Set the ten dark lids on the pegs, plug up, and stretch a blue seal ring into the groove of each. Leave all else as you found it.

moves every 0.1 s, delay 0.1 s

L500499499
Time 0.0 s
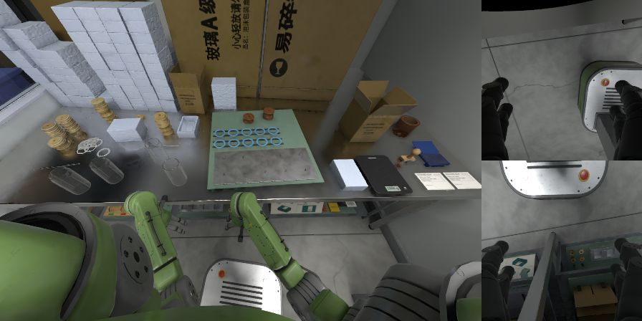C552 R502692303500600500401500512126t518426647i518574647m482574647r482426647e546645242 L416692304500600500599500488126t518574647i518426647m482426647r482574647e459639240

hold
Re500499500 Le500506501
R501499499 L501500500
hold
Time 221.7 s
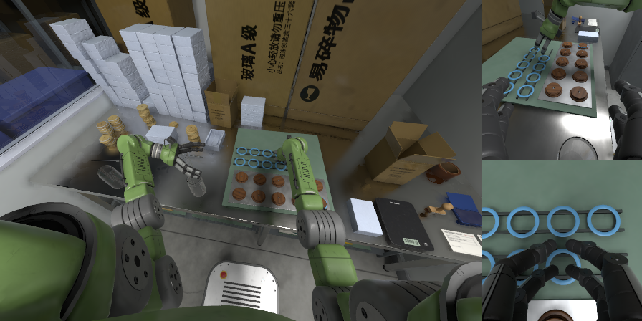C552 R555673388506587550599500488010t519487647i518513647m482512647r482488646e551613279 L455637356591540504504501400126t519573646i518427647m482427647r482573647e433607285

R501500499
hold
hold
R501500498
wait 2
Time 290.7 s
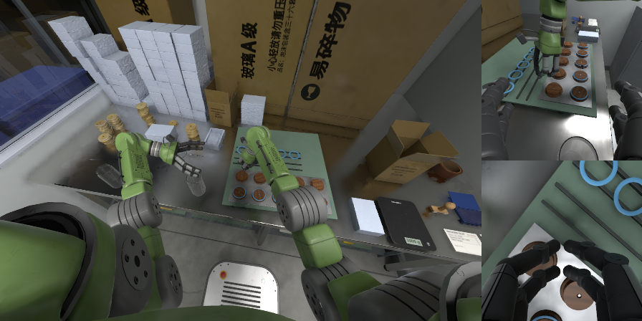C552 R508670376488597521586499552004t519491645i518511645m482509645r482490645e536598288 L455634356591540504504501400126t519573646i518427647m482427647r482573647e434603285

R504500533510527502500
R505501532512526503500
R505502531513526503500
R504502531514526503500
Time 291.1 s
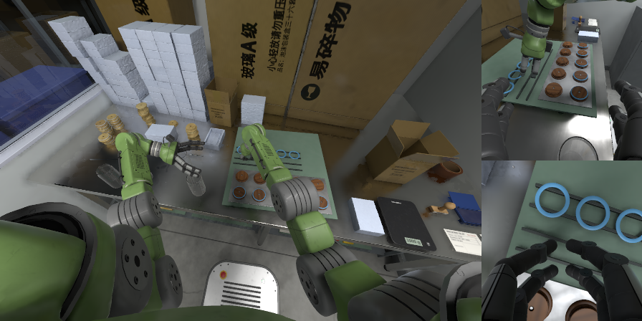C552 R509670391497593537599497515010t519487647i518513647m482512647r482487646e533598294 L455634356591540504504501400126t519573646i518427647m482427647r482573647e434603285

R504501529513524503500
R503500518509515502500
hold
hold
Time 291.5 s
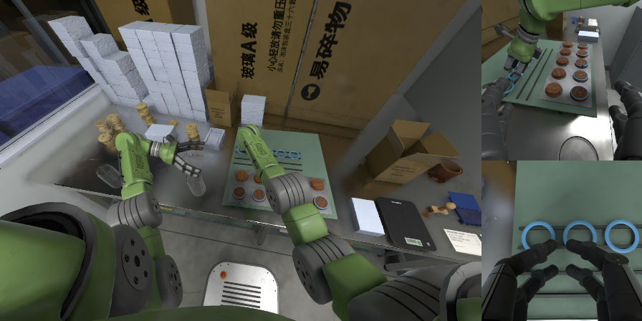C552 R511670401506587549599500487010t519487647i518513647m482512647r482487646e530599298 L455634356591540504504500400126t519573646i518427647m482427647r482573647e434603284

hold
hold
hold
R501501499
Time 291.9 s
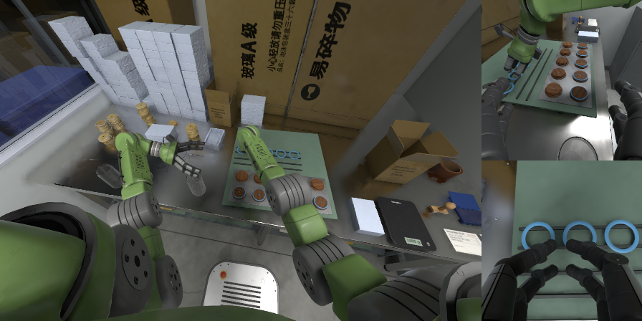C552 R510670401506587550599500488010t519487647i518513647m482512647r482487646e530600298 L455634356591540504504501400126t519573646i518427647m482427647r482573647e434603285

hold
hold
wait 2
B504502500
B513511499
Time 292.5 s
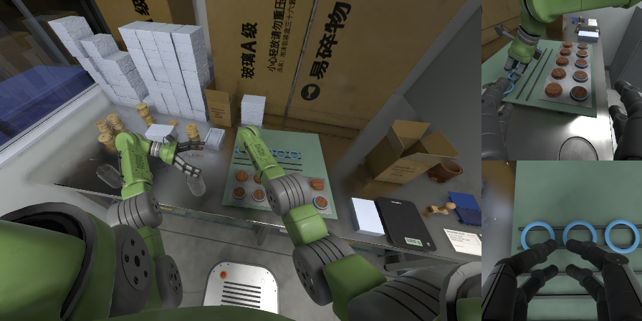C552 R511670401506587550599500488010t519487647i518513647m482512647r482487646e530600298 L455634356591540504504501400126t519573646i518427647m482427647r482573647e434603285

B524521498
B530528498
B529526498
B520518499
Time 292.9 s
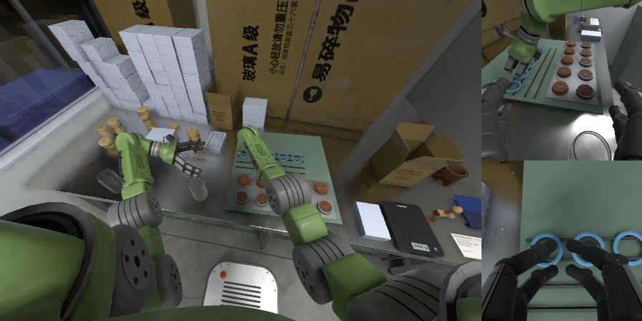C552 R510670402505586550599501488010t519487647i518513647m482512647r482487646e529600300 L454634357591541504504501400126t519573646i518427647m482427647r482573647e432604287

hold
hold
hold
hold
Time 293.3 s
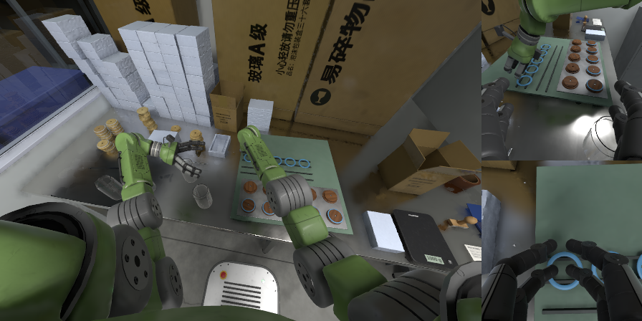C552 R512671400506587549599500488010t519487647i518513647m482512647r482487646e532600295 L456635354591540504504500400126t519573646i518427647m482427647r482573647e436603281

hold
hold
hold
hold
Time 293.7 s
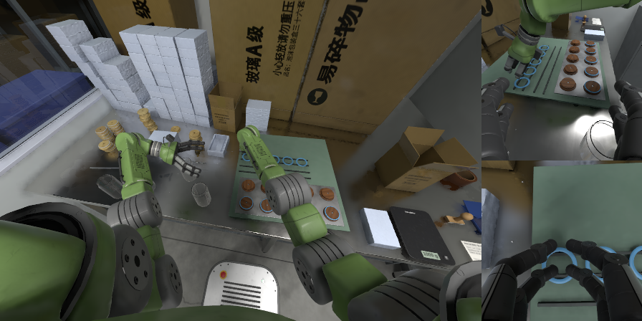C552 R510671402506587550599500488010t519487647i518513647m482512647r482487646e530600298 L455634356591540504504500400126t519573646i518427647m482427647r482573647e433603285

hold
hold
R500511498
R499525500
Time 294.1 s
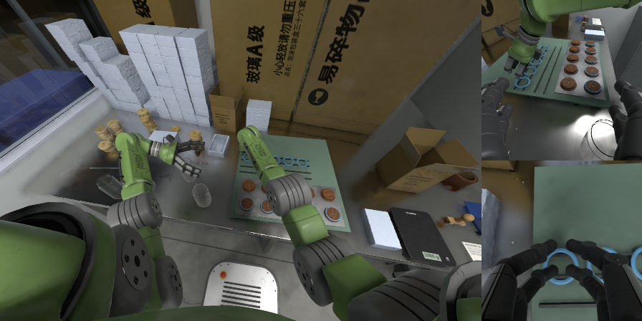C552 R511670401506586550599501488010t519487647i518513647m482512647r482487646e530600298 L455634356591540504504501400126t519573646i518427647m482427647r482573647e433603285

R499528499
R500519500
R501510498
hold
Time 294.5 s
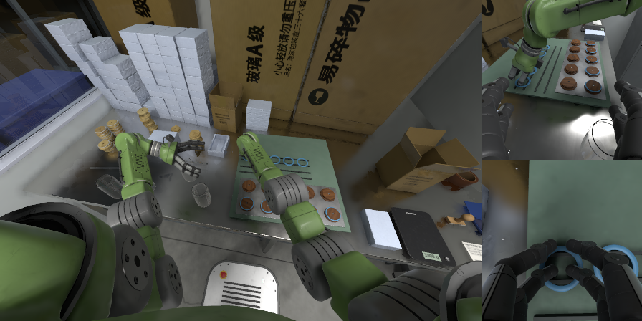C552 R510680401506587549599500488010t519487647i518513647m482512647r482487646e530603299 L455634356591540504504500400126t519573646i518427647m482427647r482573647e434603284

Rm500501500
hold
Rt500497500i500502500m500504500r500497500
Rt500495500i500505500m500508500r500493500
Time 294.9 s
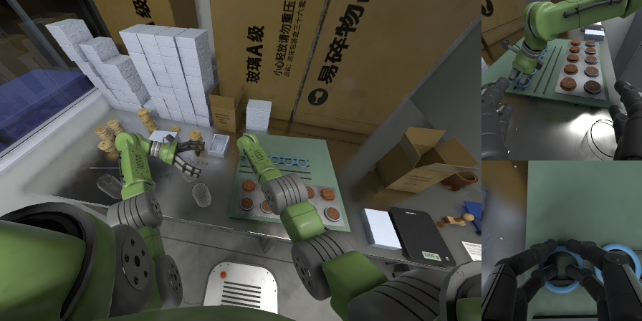C552 R510681401506586550599500488010t519487647i518513647m482512646r482487646e530603300 L455634356591540504504501400126t519573646i518427647m482427647r482573647e434603285

Rm500509501
Rm500509501r500492501
Rt500498500i500502500m500508501r500493501
Rt500495500i500505500m500511501r500490501
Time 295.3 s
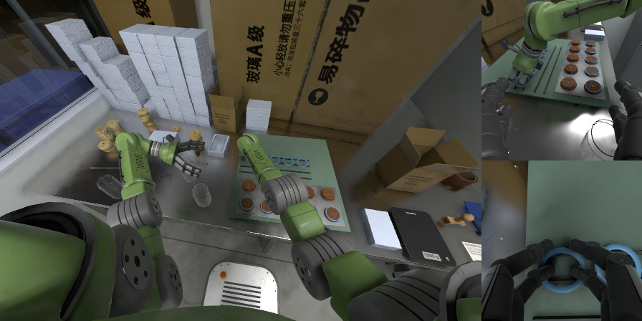C552 R510681401506587550599500488019t519482647i518518647m482518646r482482646e530603300 L455634356591540504504501400126t519573646i518427647m482427647r482573647e434603285

Ri500505500m500510501r500490501
Rm500509501
Rt500497500i500503500m500507501r500493500
Rt500497500i500503500m500507500r500493500
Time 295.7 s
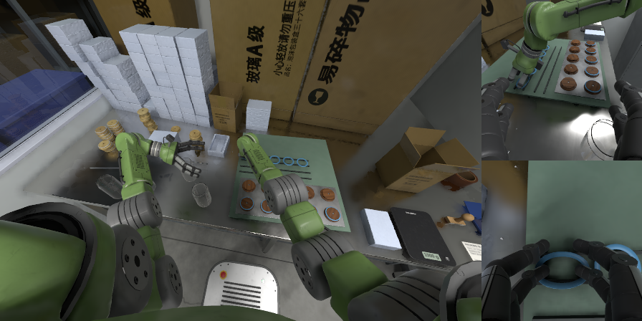C552 R510681401506587550599500488028t519478647i518522647m482525646r482475647e530603300 L455634356591540504504501400126t519573646i518427647m482427647r482573647e434603285

hold
Rr500496500
Rt500497500i500503500m500506501r500495501
Rr500496501
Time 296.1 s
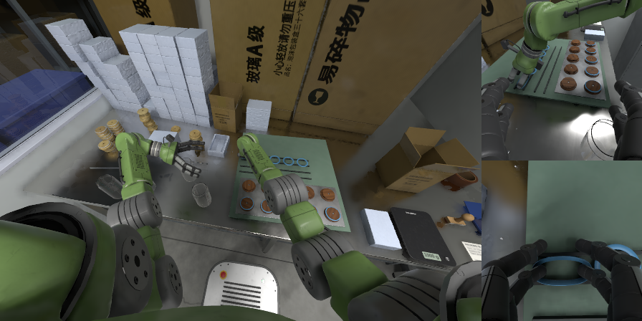C552 R510681401506587550599500488034t519475647i518525647m482529646r482471646e530603300 L455634356591540504504501400126t519573646i518427647m482427647r482573647e434603285

Rt500496500i500504500m500507501r500495501
Ri500503500m500507501r500494501
Rt500497500i500503500m500508501
R501500499t500497500i500504500m500509501r500492500
Ri500503500r500492500
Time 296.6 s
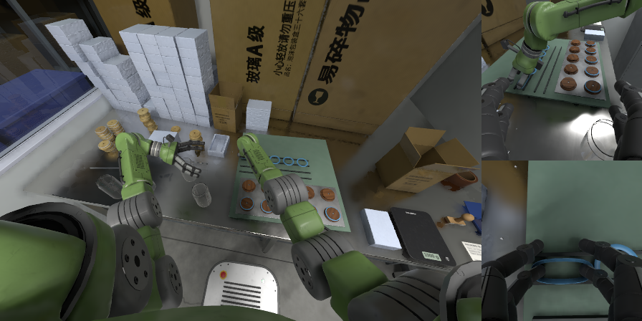C552 R510681401506587550599500488043t519470647i518529647m482531646r482470646e530603300 L455634356591540504504501400126t519573646i518427647m482427647r482573647e434603285

hold
Rt500498500i500503500m500509501r500493500
R501497498i500502500
R501493498t500497500i500503500m500510501r500493501
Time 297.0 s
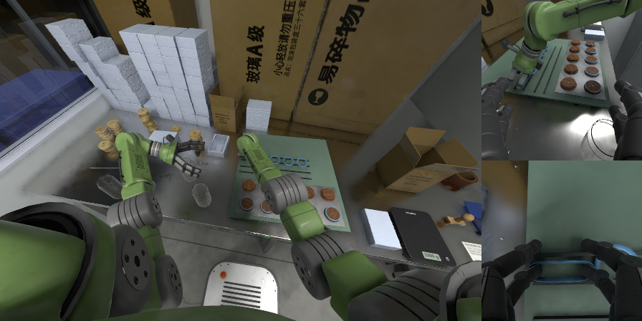C552 R510681401506587550599500488048t519468647i518532647m482533646r482465646e530603300 L455634356591540504504501400126t519573646i518427647m482427647r482573647e434603285

R501488499t500497500i500503500m500510501r500493501
R500483498500498500500t500497500i500503500m500509500r500492501
R499480489499490499500t500496500i500504500m500510500r500491500
R497479478498481499500m500509499
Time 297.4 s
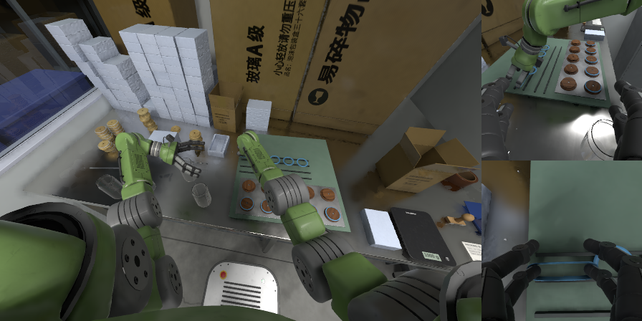C552 R510677401505587550599500489055t519465647i518535647m482538647r482463647e530602299 L455634356591540504504500400126t519573646i518427647m482427647r482573647e434603284

R495485467497471499500i500502500
R493493460496464499500r500492500
R492499457494460498500
R491501457493459496500m500506500
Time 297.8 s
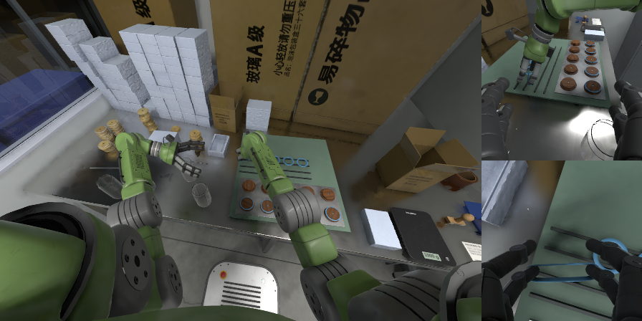C552 R507671389489588545597498526060t519462647i518538647m482540646r482462647e536604287 L455634356591540504504501400126t519573646i518427647m482427647r482573647e434603285

R490502458492460493500
R490503458492461491500m500505500
R489503457491461489500r500493500
R490503457490462487500
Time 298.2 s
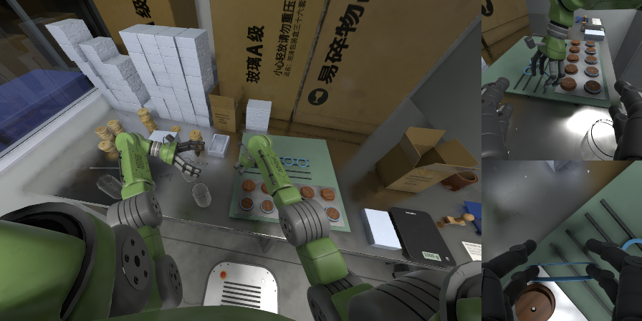C552 R503672371477594526567496574060t519462647i518538647m482540646r482461647e538604281 L455634356591540504504500400126t519573646i518427647m482427647r482573647e433603285

R490503458490462485500m500504500r500494500
R490503461491465486500
R494503474494477491500
Rm500505501
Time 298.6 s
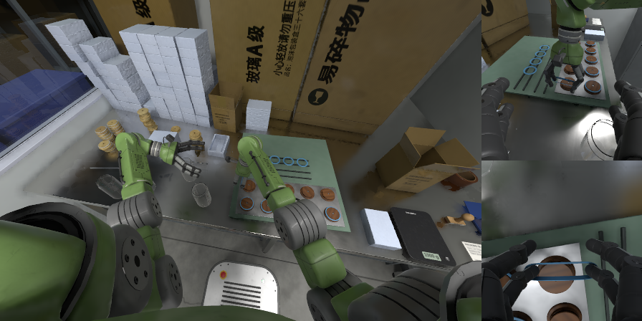C552 R499674354488599505520498598060t519462647i518538647m482539646r482461647e534602279 L455634356591540504504501400126t519573646i518427647m482427647r482573647e433603285

R501500497m500505501
Rm500505501
Rr500495500
hold
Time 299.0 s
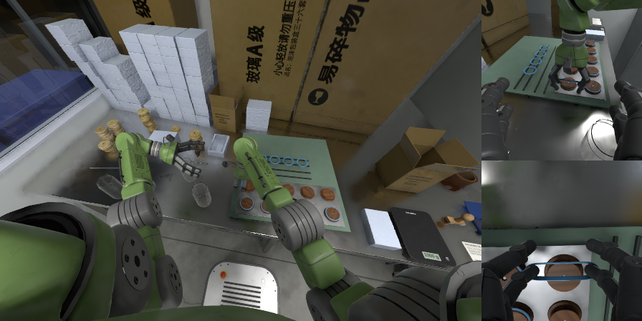C552 R498674352491600502512500599060t519462647i518538647m482538647r482461647e533601279 L455634356591540504504500400126t519573646i518427647m482427647r482573647e434603285

R500505500
R500512502
R500515502
R501514500
